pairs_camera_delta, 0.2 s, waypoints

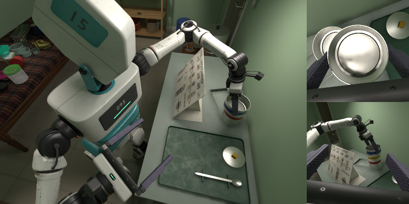R 1 115 488, 72 -52 46, 65 75 -15, 128. L 432 11 834, 34 68 65, -43 72 -54, 115. Base. Camera 1732, -3 -61 -79

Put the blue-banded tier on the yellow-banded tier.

R: position x=+0 y=+0 z=+0 | L: position x=+15 y=-8 z=+11 grip=-10 | base forward=+0 left=+0 turn_left=+0.0
